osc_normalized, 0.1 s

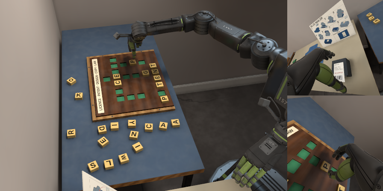R 321 -765 90, 0 1 -100, -35 -94 -1, 42, tips 15 19 124, 24 76 125, 6 75 126, -10 41 65, -22 39 59. L 402 79 221, 1 0 -100, -100 0 -1, 96, tips 15 12 123, 21 -106 124, 4 -106 125, -13 -107 122, -28 -104 102. Base. Camera 934 306 1016, -38 -59 -71, -85 53 0

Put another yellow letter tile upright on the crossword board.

[0.002, 0.009, 0.008, 0.000, 0.000, 0.000, 0.12, 0.000, 0.000, 0.000, 0.000, 0.000, 0.000, 0.000, 0.000, 0.000, 0.000, 0.000, 0.000, 0.000, 0.000, 0.000, 0.001, 0.009, -0.001, 0.000, 0.000, 0.000, -1.00, 0.000, 0.000, 0.000, 0.000, 0.000, 0.000, 0.000, 0.000, 0.000, 0.000, 0.000, 0.000, 0.000, 0.000, 0.000, -0.006, -0.038, 0.014]
